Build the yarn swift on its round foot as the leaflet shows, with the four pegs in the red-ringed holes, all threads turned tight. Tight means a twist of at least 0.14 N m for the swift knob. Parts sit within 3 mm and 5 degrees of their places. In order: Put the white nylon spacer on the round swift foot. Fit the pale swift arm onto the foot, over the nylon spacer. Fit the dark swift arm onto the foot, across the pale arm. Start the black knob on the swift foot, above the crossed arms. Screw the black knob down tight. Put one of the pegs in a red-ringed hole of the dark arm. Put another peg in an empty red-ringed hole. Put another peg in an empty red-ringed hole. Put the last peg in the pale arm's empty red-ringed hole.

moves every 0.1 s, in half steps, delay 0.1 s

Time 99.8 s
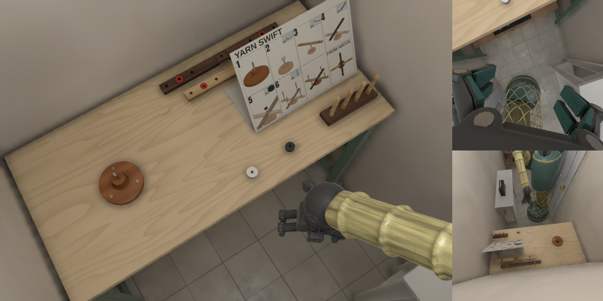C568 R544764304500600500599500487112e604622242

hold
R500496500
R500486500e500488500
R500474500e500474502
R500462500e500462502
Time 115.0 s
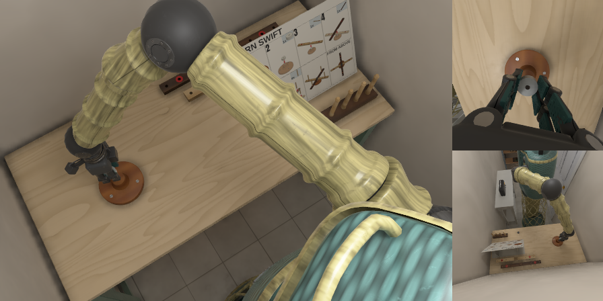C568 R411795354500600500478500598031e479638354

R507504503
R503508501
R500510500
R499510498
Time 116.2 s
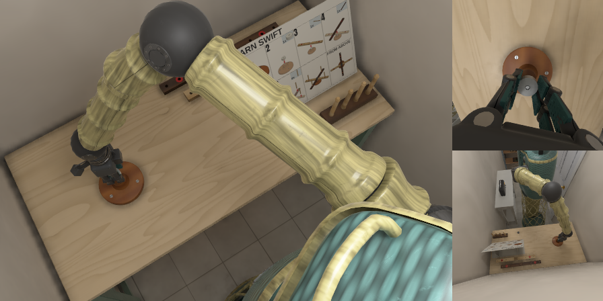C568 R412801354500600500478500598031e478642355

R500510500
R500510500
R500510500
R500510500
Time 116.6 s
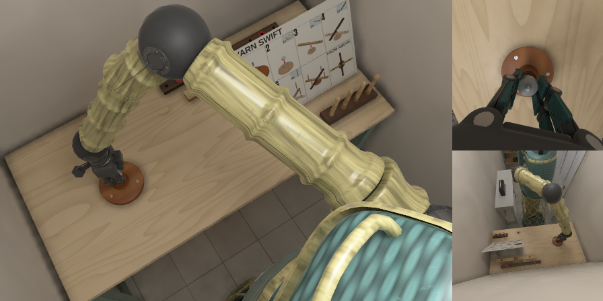C568 R412804354500600500478500598031e477644355

R500510500
R500510500
R500510500
R500510500
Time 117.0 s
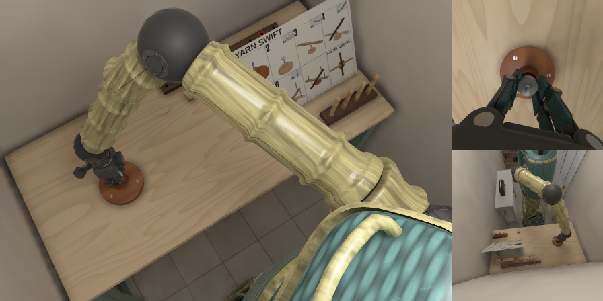C568 R412806354500600500478500598031e476646355

R500510500
R502510499
R502510499
R500510500
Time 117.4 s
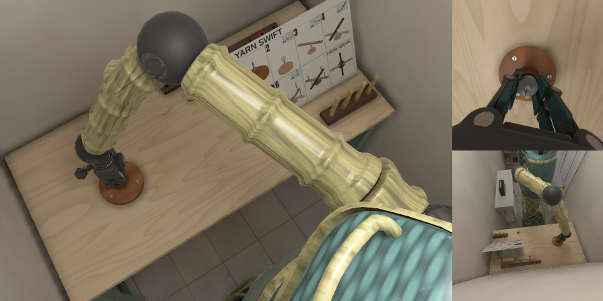C568 R412808354500600500478500598031e476648355

R500506500
R500500500
hold
hold
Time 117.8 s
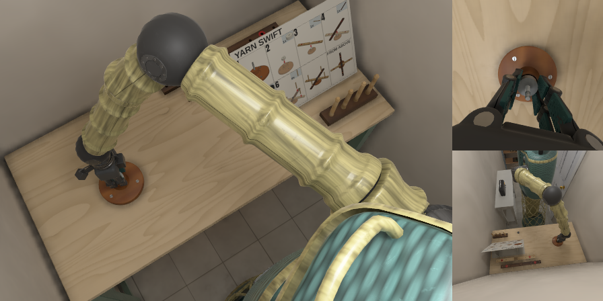C568 R412809354500600500478500598031e475649355

hold
hold
hold
R500500500500500500519
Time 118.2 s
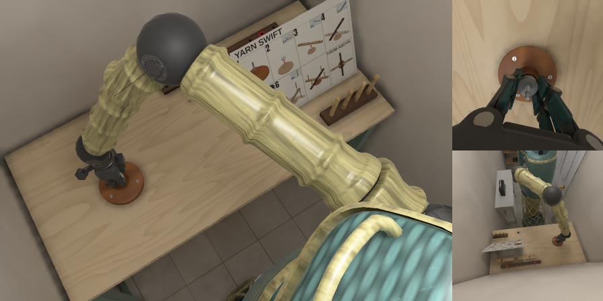C568 R412809354500600500478500598031e475648354

hold
hold
hold
hold
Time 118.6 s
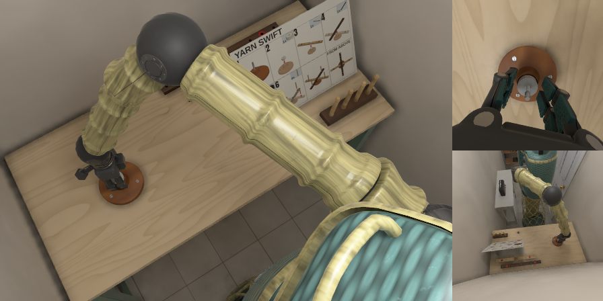C568 R412809354500600500478500598050e475649355

hold
R500474500
R500446500
R503418505500498500500
R505402511500496500500
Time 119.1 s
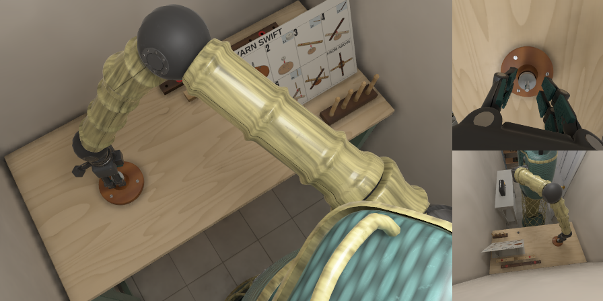C568 R412801354500600500478500598050e477644354

R510396527500494500500
R516402540499492498500
R523418561499490498500
R528434580499490498500e569472556
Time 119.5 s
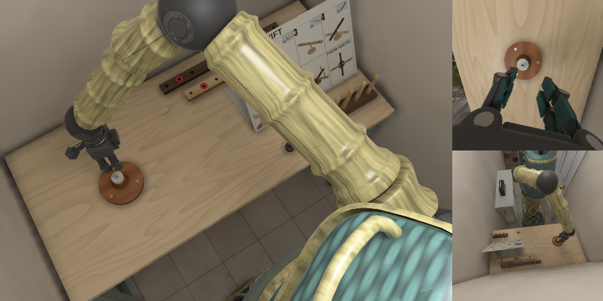C568 R415780361500600500473500596050e487628357

R533462593499490498500e566494562
R534484602500490500500e559510562
R537504605500490500500
R539516601500490500497
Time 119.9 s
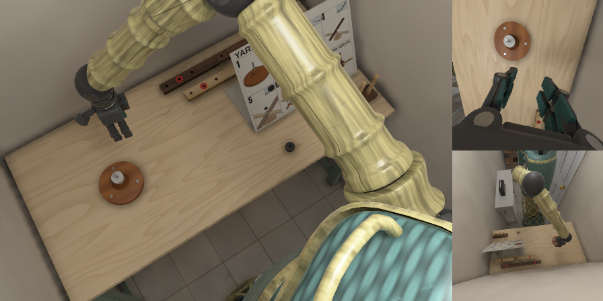C568 R422772382500600500466500594050e502625370

R542524599502490499500
R546524597502490499500
R552524592500490500500
R558524591500490500500e557534551
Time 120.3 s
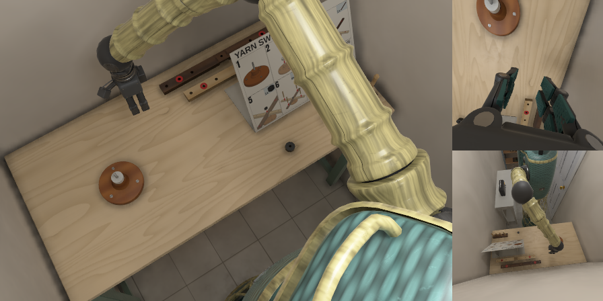C568 R432777404500600500458501591047e512633382

R565526587501490502500e559530548
R568526580501490502500e558526541
R574524574502490499500e558526539
R579524568502492499500
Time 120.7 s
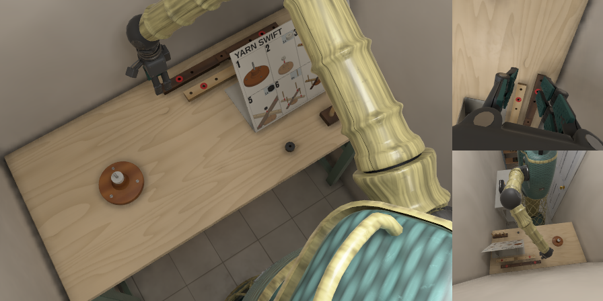C568 R446783423500600499451500587047e525639392

R585524562500494500500
R590524559
R594526554
R594526547
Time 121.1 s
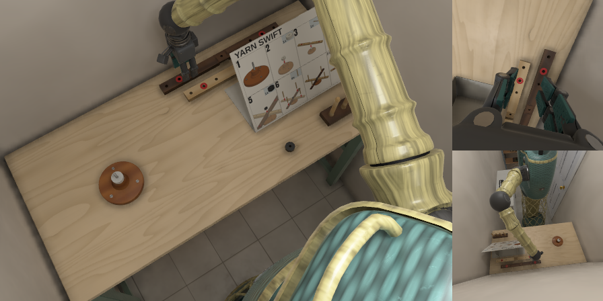C568 R465789437500600499448500585047e539644400

R596526545502500499500e566514522
R593528545e568518521
R593536545
R589544543
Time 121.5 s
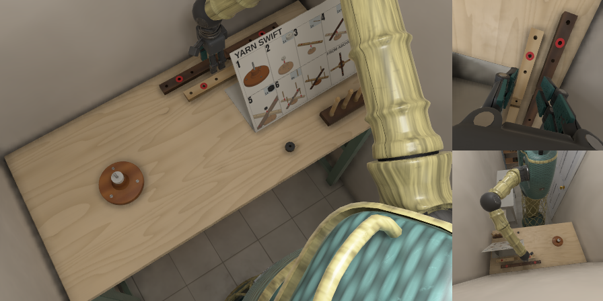C568 R486795447500600500448500585047e554647405

R573558536
R558566527
R532560513
R510542505
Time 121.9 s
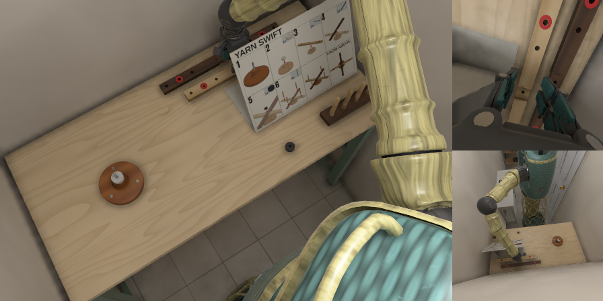C568 R501808454500600500448500585047e563656409

R499520498
hold
hold
hold
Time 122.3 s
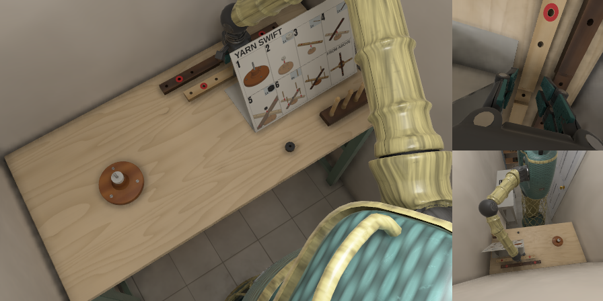C568 R502812454500600500448500585047e562660409

hold
hold
R497498499
hold
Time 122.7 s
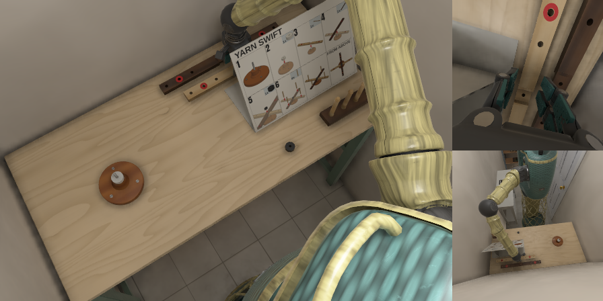C568 R502812454500600500448500585047e562660409

hold
hold
R496520498
R493540497500498500500
R494544499
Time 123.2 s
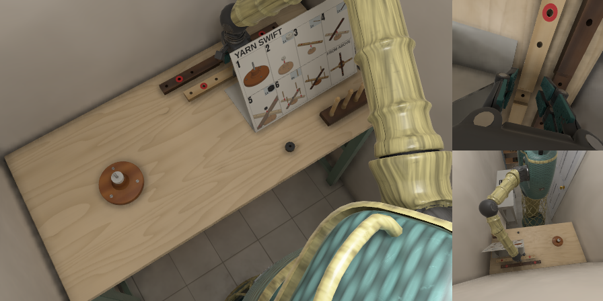C568 R501814454500600500448500585047e561661410

R497534499
R500518500
hold
hold
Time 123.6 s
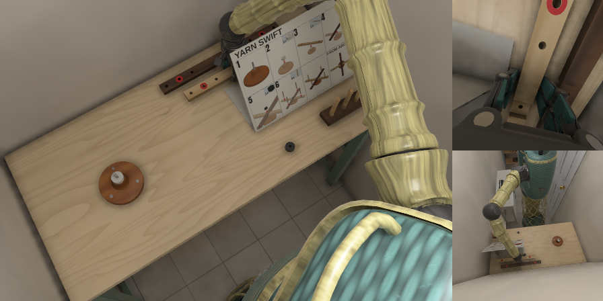C568 R501822454500600500447500585047e558668410

R499498498500500500460
R499498498500500500460
R499498498500500500460
hold
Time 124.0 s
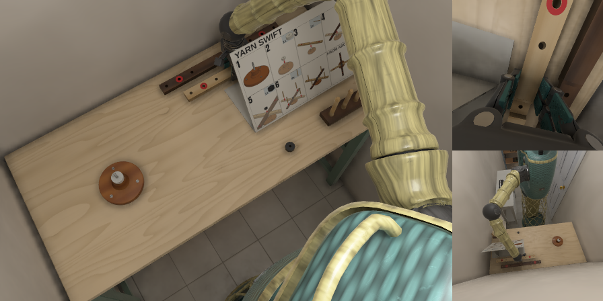C568 R500821454500600500447500585035e559667410

hold
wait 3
R499476498e512484500
R490452495e509466496
R466436484e492454491
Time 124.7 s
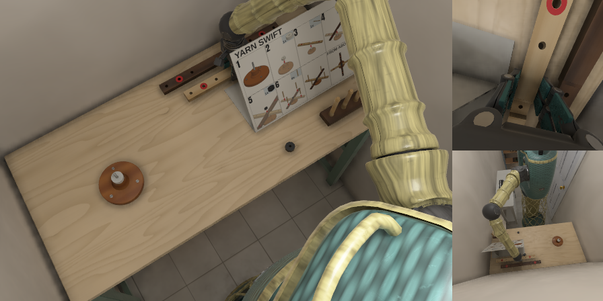C568 R500820454500600500447500585035e560666410

R443434467
R422444460
R411458457
R409472454
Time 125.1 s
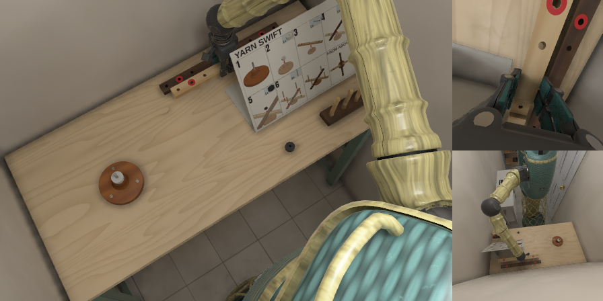C568 R489807448500600500447500585035e554656407

R406476453
R408480452e435494480
R408480452e439496480
R407482448e434496476
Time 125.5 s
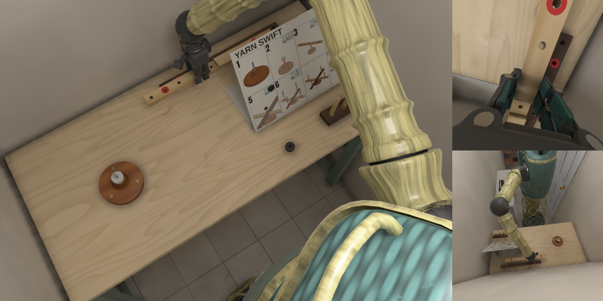C568 R469802439500600500448500585035e539653403

R410482446e432494472
R413482442e436492470
R416482435e437490469
R422482431e441488467
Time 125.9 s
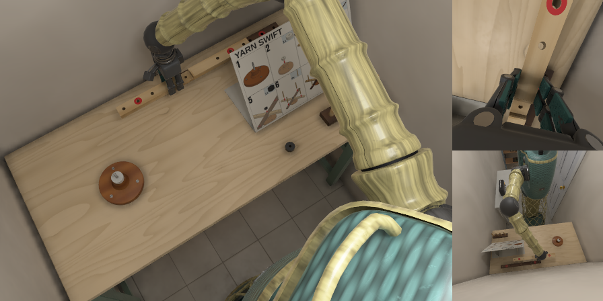C568 R449798427500600500447500585035e525652397

R425482427e441486464
R430482424e445484462
R434482419e445482459
R440482415e447482458
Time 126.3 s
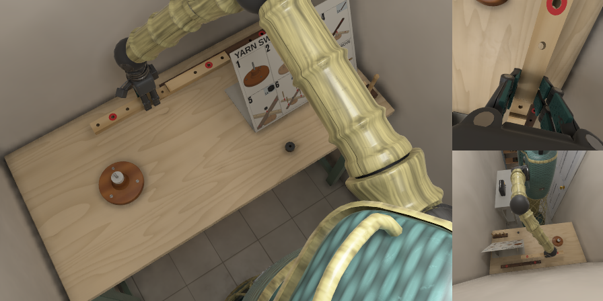C568 R432795411500600500447500585035e512649389

R443482411e447480455
R448482408e452478455
R454482406e453476452
R458482406e454476451
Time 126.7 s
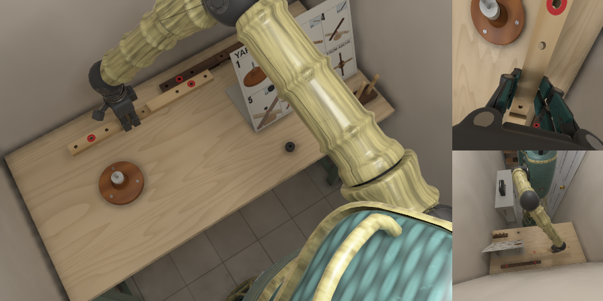C568 R420791391500600500447500585035e500644379

R461484402e456478450
R461484402e457480447
R462484403e458482446
R460488404e457486444
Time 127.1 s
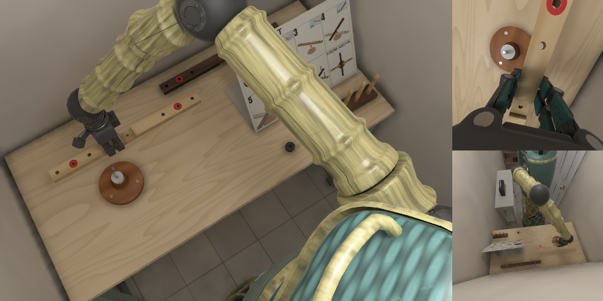C568 R411788370500600500447500585035e490639368

R460496409e457494447
R470512424e460508457
R478526447e468518468
R490528473e479522485
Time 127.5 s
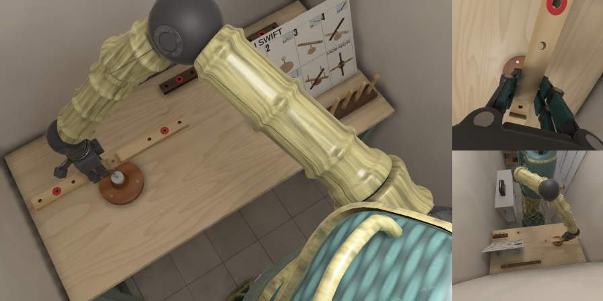C568 R403788351500600500447500585035e481638357

R498522494
R501520502
R502518499
R501510497
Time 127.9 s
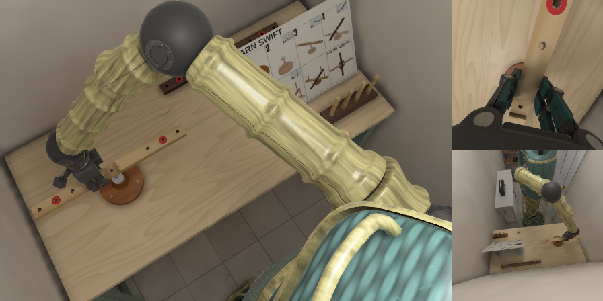C568 R402793348500600500447500585035e478643355

hold
hold
hold
hold
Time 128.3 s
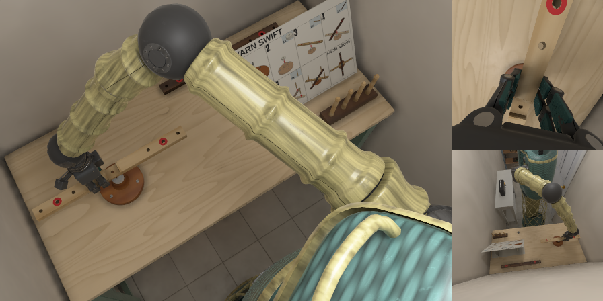C568 R402795347500600500447500585035e477644355

hold
R501498502
hold
hold
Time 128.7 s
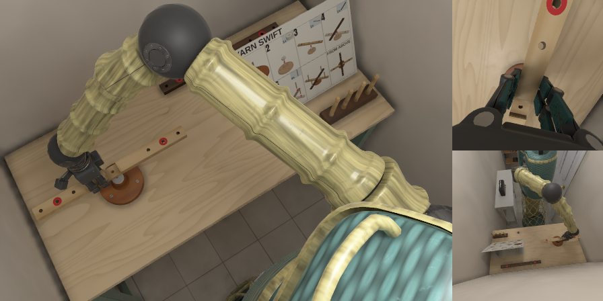C568 R402795348500600500447500585035e477644355

hold
R501500497
R501504497
R502506499
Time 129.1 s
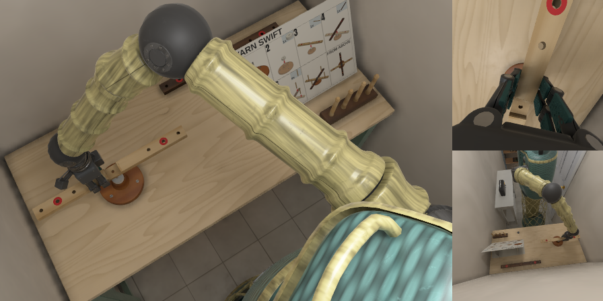C568 R402795348500600500447500585035e477644355

R500508500
R500508500
R500510500
R500508500
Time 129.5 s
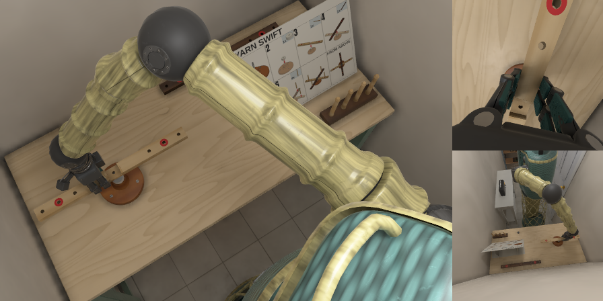C568 R402797348500600500447500585035e477645355

R502508499
R502508499
R502510499
R500510500
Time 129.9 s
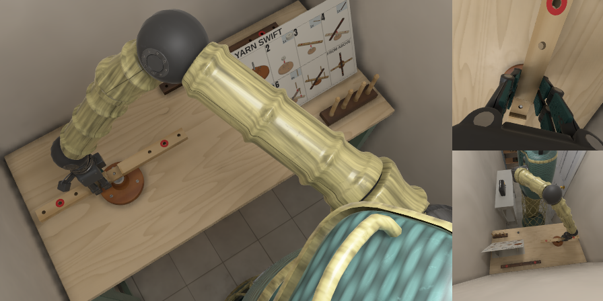C568 R402799348500600500447500585035e476647354

R500510500
R500508500
R502498499
hold
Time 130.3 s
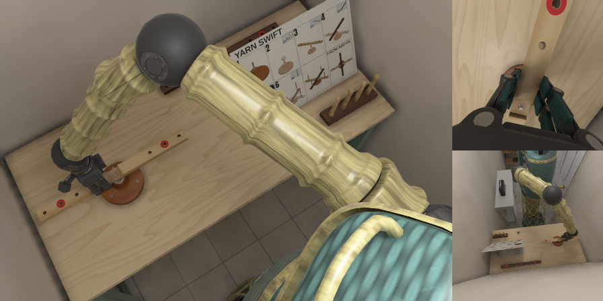C568 R402801348501600500447500585036e475648354

hold
hold
hold
hold
